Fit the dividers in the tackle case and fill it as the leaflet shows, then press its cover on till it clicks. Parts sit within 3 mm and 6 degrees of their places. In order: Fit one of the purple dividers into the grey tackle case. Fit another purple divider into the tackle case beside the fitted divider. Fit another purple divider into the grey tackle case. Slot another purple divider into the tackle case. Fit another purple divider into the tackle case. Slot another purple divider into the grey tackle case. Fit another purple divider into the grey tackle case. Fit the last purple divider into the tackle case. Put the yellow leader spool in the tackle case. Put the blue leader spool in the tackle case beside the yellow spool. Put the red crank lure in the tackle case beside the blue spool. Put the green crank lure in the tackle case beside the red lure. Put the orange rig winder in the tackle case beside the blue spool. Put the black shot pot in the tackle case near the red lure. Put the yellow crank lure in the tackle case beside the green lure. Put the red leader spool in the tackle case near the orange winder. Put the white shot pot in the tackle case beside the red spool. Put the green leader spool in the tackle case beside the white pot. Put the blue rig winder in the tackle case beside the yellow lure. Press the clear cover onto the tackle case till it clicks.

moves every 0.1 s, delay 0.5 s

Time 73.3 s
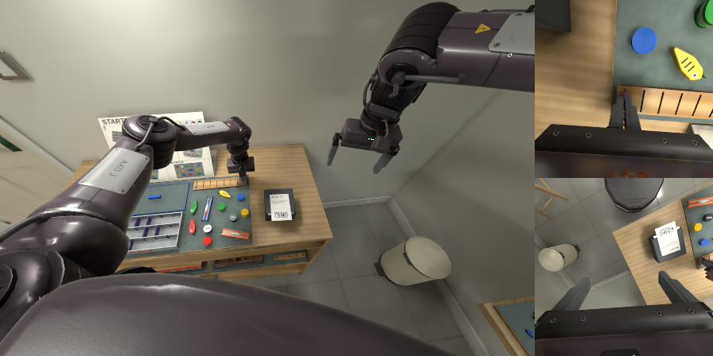C553 R557596330500600500403500523110e598512268 L472674375500600500401500488001e438566320

L486479486
L480485480
L473492472
L466497467e460491485
L461499462
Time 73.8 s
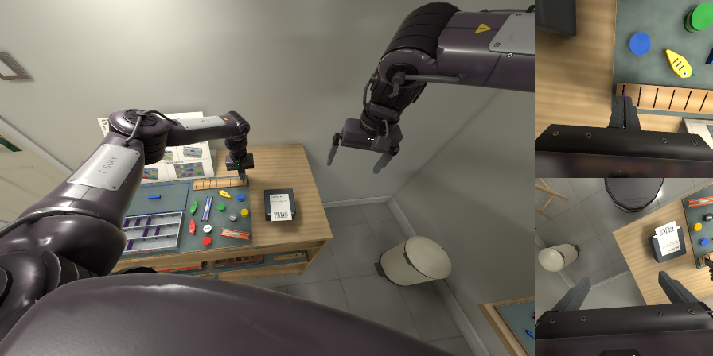C553 R557596330500600500403500523110e597512268 L471667374500600500401500489001e434563320

L458499459
L457499458
L458499458
L458500457
L458500458
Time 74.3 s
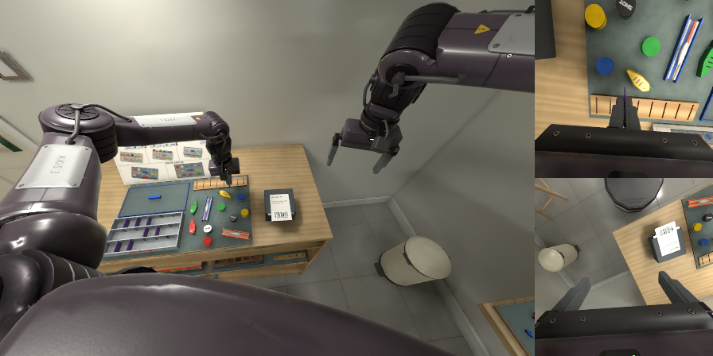C553 R557596330500600500403500523110e598512268 L457662361500600500401500489001e414557314

L458499458
L458499458
L458501458
L458502458
L461503461e487501449
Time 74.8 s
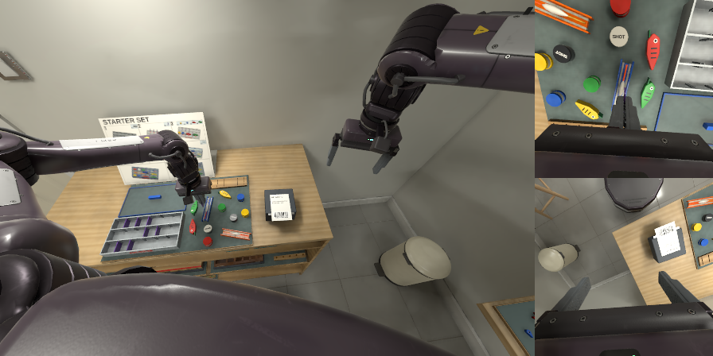C553 R557597330500600500403500523110e598512268 L433662338500600500401500488001e389555295

L465504465e491503452
L472505471
L478505478
L485504485
L491502491
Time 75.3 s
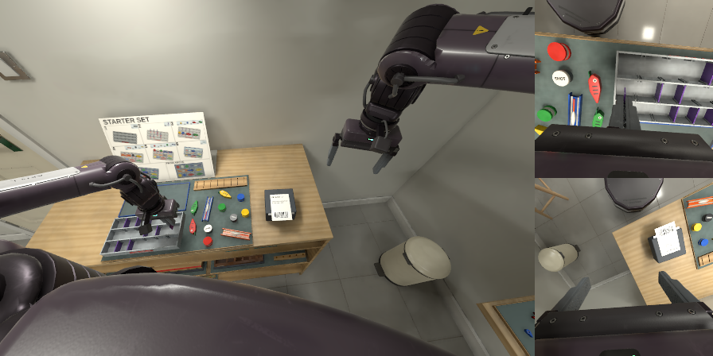C553 R557596330500600500403500523110e598512269 L409663315500600500401500488001e374555266

L496500495
hold
hold
hold
hold
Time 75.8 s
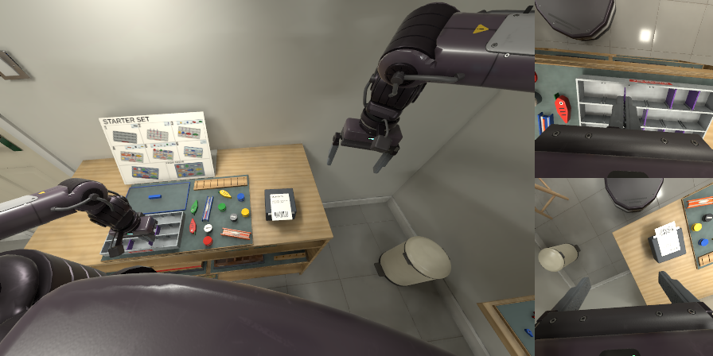C553 R557596331500600500403500523110e598512269 L397665303500600500401500489001e372555247

L502499499
L502499500
hold
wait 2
L500502498
L500504498
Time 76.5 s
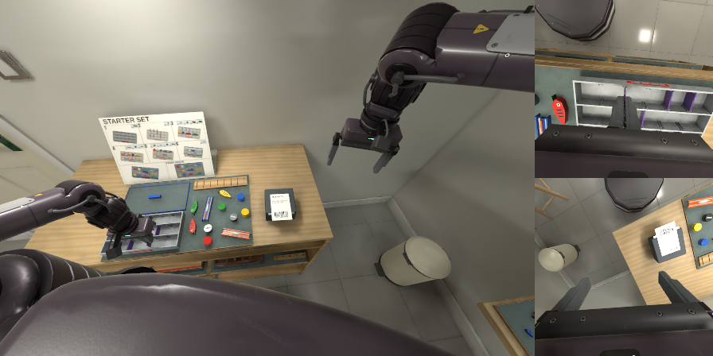C553 R557596330500600500403500523110e598512269 L396665303500600500401500488001e372554245

L500506499
L501506499
L501504499
hold
hold
hold
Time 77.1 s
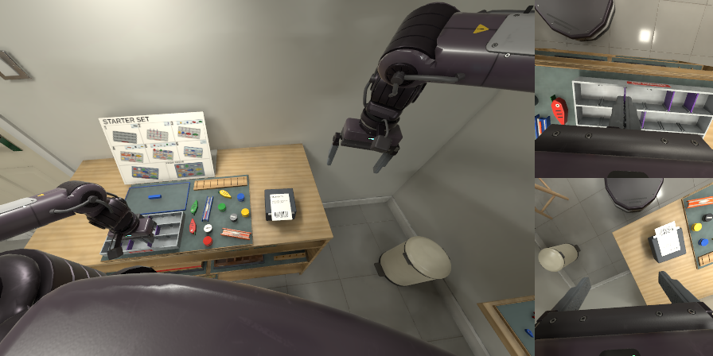C553 R557596330500600500403500523110e598512269 L396666303500600500401500488001e372554246

L501503498
L501508499
L500511499
L501510499500500500515
L501505498
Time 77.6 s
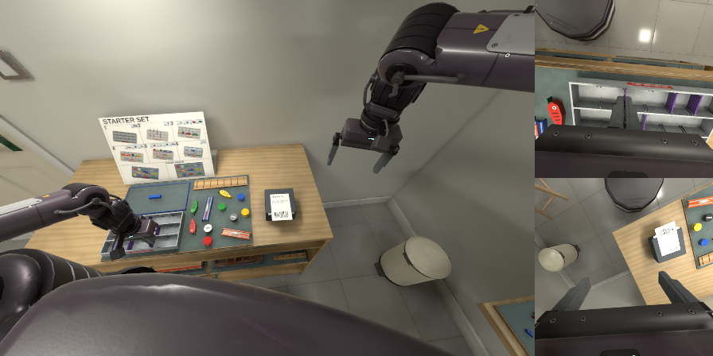C553 R557596330500600500403500523110e598512269 L396668303500600500401500488001e372554248

hold
hold
hold
hold
hold
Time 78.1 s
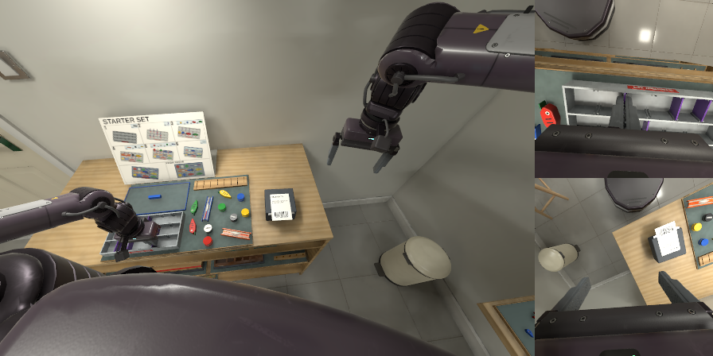C553 R557596330500600500403500523110e598512269 L396673303500600500401500488001e372555251

L500495499
L501490499
L504485500
L508483502500501500525
L515485504500503500500
L523488508500505500500
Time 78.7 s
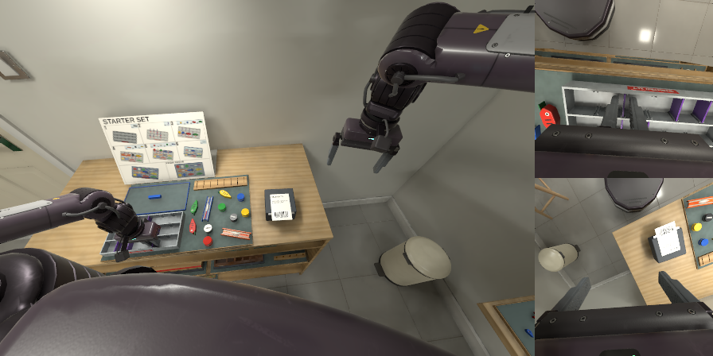C553 R557596330500600500403500523110e598512269 L396673303500600500401500488016e372555251

L532493512500506501500
L540498514500507501500
L547500517500508500500
L551499519500509500500
L553499519500510500500
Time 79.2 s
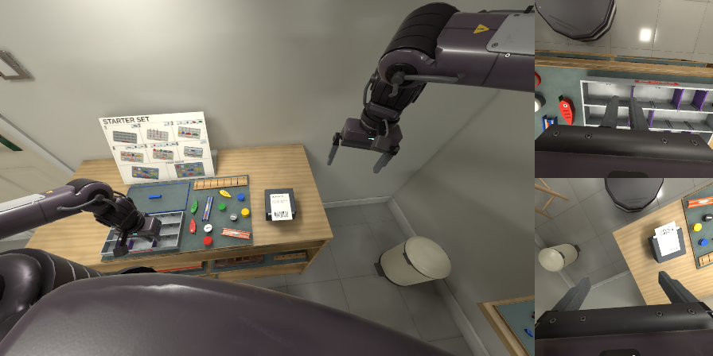C553 R557596331500600500403500523110e598512269 L401666305500600500400500491017e372554249

L554499519500510500500
L554499519500510499500
L553499519501510499500e534503548
L552500519501510500500e539503546
L553500519500509500500e543503543
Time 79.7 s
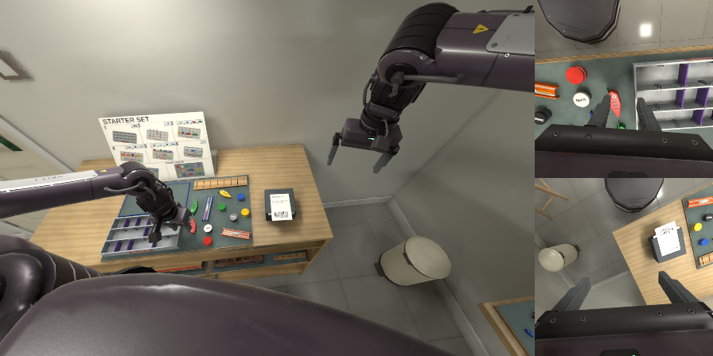C553 R557596330500600500403500523110e598512269 L425665314499600500400499507041e376555271

L550502517500509500500
L545502516500508500500
L537503513500507500500
L528503510500505500500
L518502506501503499500
